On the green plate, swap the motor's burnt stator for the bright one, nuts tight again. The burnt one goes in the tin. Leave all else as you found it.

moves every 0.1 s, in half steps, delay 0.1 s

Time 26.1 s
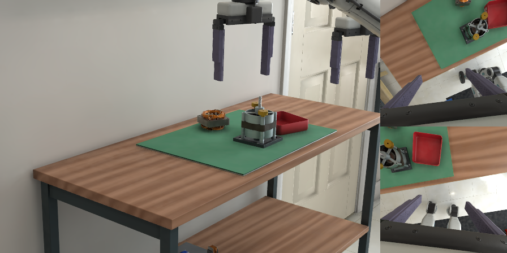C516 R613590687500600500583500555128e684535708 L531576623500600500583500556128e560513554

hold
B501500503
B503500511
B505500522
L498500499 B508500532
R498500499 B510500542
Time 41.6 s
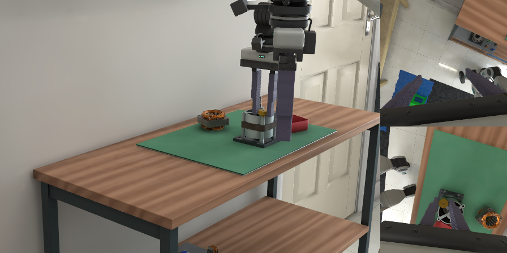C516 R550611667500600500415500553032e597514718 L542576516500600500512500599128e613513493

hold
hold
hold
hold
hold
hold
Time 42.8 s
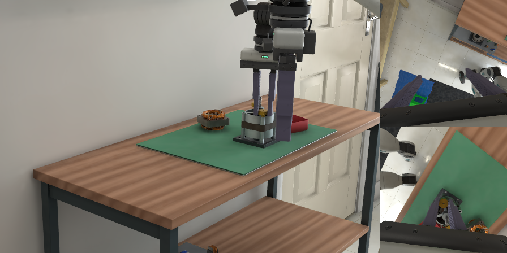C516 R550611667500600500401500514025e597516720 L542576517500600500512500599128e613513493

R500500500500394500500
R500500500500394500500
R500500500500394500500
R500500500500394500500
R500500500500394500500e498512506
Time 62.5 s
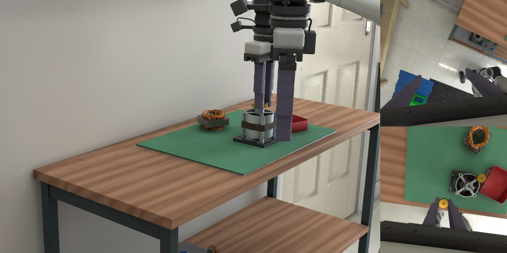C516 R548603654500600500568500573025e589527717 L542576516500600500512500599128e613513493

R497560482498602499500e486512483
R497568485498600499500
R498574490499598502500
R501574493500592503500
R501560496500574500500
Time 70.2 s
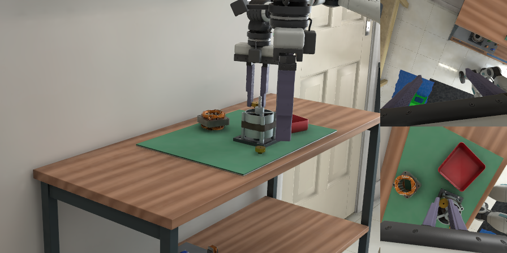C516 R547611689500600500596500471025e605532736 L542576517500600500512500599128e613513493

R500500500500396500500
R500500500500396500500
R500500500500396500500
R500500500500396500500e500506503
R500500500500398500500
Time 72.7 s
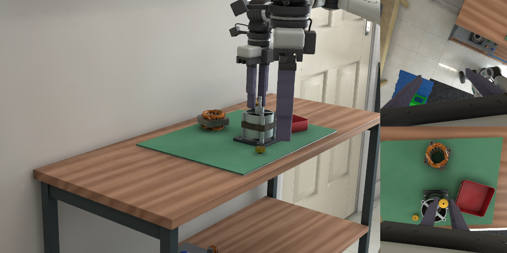C516 R547611689500600500581500559031e605534736 L542576516500600500512500599128e613513493

R500500500500602500500
R500500500500602500500
R500500500500604500500e501492498
R500500500500604500500
R500500500500604500500
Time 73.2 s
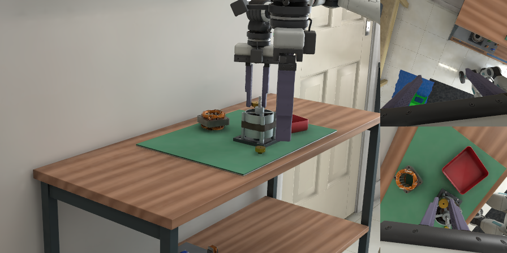C516 R547611689501600500594499467031e605532736 L542576517500600500512500599128e613513493

R500500500500604500500e501486496
R500500500502604501500
R500498500502604501500
R500500500500604500500
R500500500500604500500e501486496
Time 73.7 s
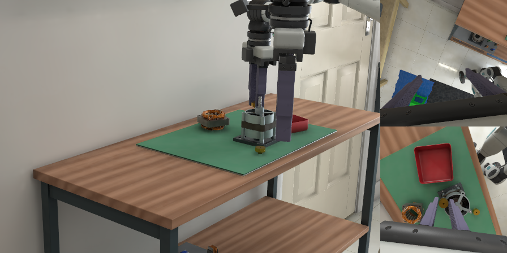C516 R547611689500600500525500403031e605529735 L542576516500600500512500599128e613513493

R500500500500602500500
R501500498500602500500
R500500500500604500500
R500500500500604500500e499486494
R500500500500604500500
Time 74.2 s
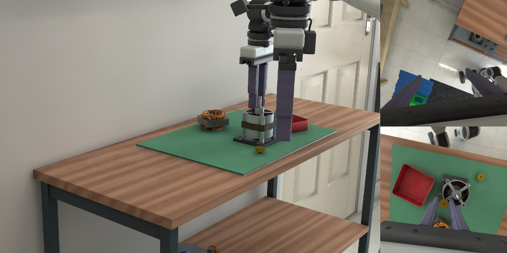C516 R547611689500600500434500425031e605527734 L542576517500600500512500599128e613513493

R500500500500604500500
R500500500500604500500
R500500500500604500500e501480490
R500500500500604500500
R498498499500592500500
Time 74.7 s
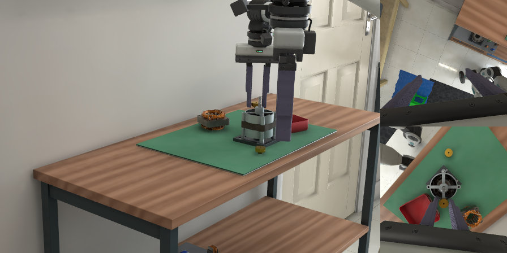C516 R547611689500600500401500512031e605523732 L542576517500600500512500599128e613513493

R500500500500570500500
R500500500500544500500
R500500500500520500500
R500500500
hold
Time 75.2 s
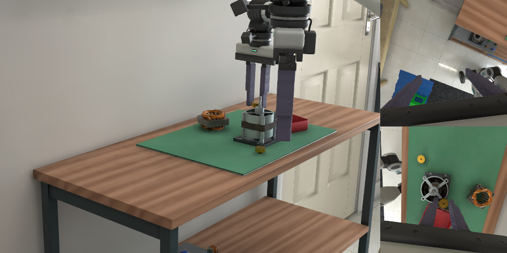C516 R547611689500600500423500563031e605520731 L542576517500600500512500599128e613513493

R500500500500498500469
hold
hold
hold
hold
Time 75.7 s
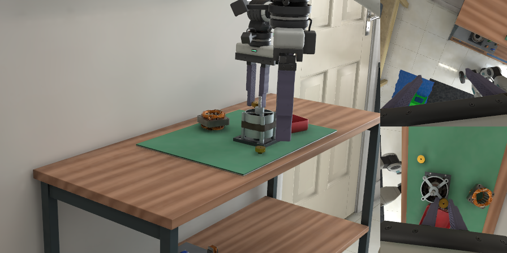C516 R547611689500600500422500563025e605520731 L542576517500600500512500599128e613513493

hold
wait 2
R500500500500478500500
R500500500500454500500
R500500500500428500500
R500500500500408500500
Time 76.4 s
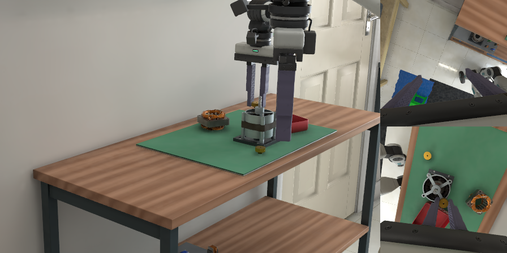C516 R547611689500600500410500543025e605521731 L542576517500600500512500599128e613513493

R500500500500398500500
R500500500500396500500e497510503
R500500500500396500500
R500500500500396500500
R500500500500396500500
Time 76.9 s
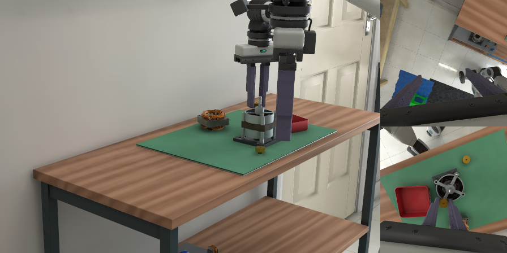C516 R547611689500600500413500451025e605525733 L542576516500600500512500599128e613513493

R500500500500396500500
R500500500500398500500e499506502
R500500500500398500500
R500500500500396500500
R500500500500396500500
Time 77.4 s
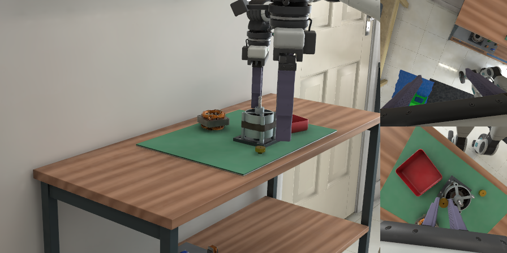C516 R547611689500600500491500400025e605528734 L542576516500600500512500599128e613513493

R500500500500396500500e500508503
R500500500500396500500
R500500500500396500500
R500500500500396500500e500506503
R500500500500396500500
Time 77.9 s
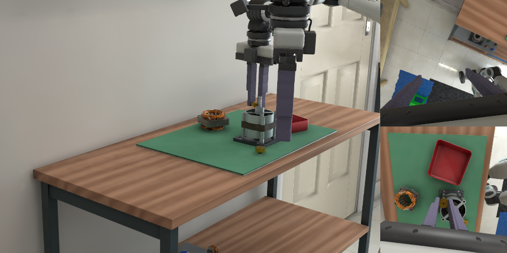C516 R547610689500600500577500437025e605531735 L542576517500600500512500599128e613513493

R500500500500396500500
R500500500500396500500
R500500500500396500500e503502503
R500500500500396500500
R500500500500396500500
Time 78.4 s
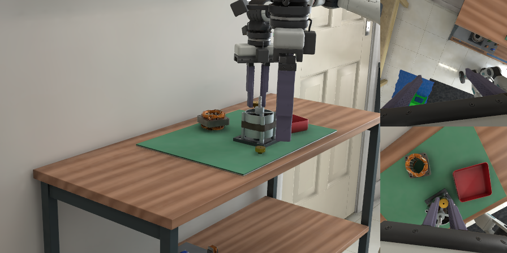C516 R547610689500600500596500529025e605533736 L542576516500600500512500599128e613513493

R500500500500396500500
R500500500500396500500
R500500500500398500500e502502501
R500500500498398499500
R500500500498396499500
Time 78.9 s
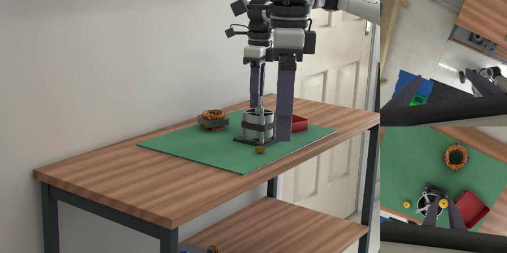C516 R547610689500600500530500595025e605535736 L542576516500600500512500599128e613513493

R500500500500400500500
R500500500500418500500e502500501
R500500500500440500510
R500500500500468500507
hold
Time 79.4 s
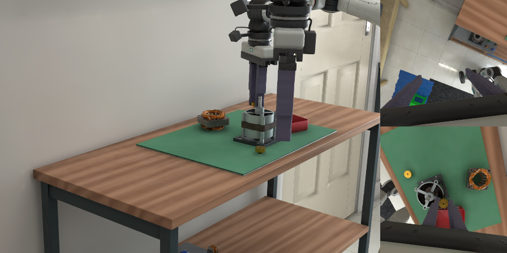C516 R547610689500600500458500591025e605536737 L542576517500600500512500599128e613513493

R500500500500498500500
R500500500500504500500
R500500500500522500500
R500500500500544500500
R500500500500572500500
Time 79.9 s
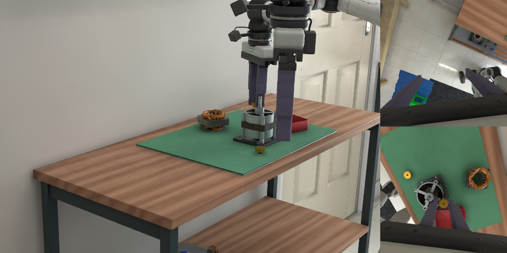C516 R547610689500600500467500594032e605536737 L542576517500600500512500599128e613513493

R500500500500594500500
R500500500500602500500e501488498
R500500500500604500500
R500500500500604500500
R500502500500604500500
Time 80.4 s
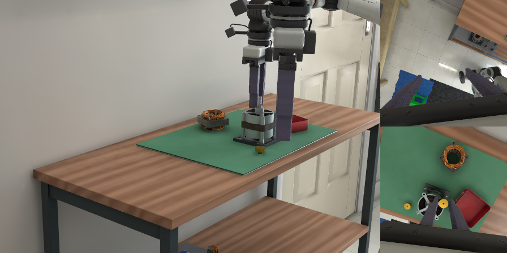C516 R547610689500600501552499585032e605535736 L542576516500600500512500599128e613513493

R500500500499602502500e503490500
R500500500499602502500
R500500500500604500500
R500500500500604500500
R500498500500604500500e503486497
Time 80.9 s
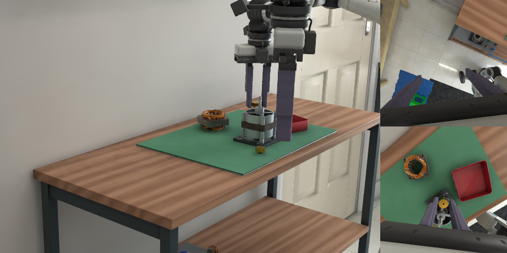C516 R547611689500600500600500505032e605533736 L542576517500600500512500599128e613513493

R500500500500604500500
R500500500500604500500
R500500500500604500500
R500500500500604500500
R500500500500604500500e503484497
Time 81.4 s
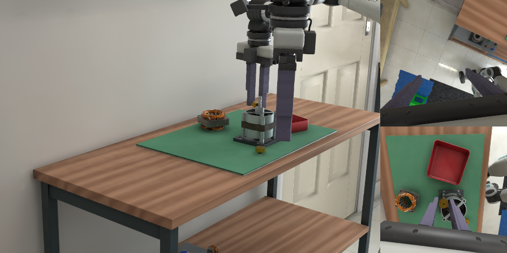C516 R547611689500600500560500420032e605531735 L542576517500600500512500599128e613513493

R500500500500604500500
R500500500500602500500
R500500500500602500500
R500500500500604500500
R501500498502604501500e499486494
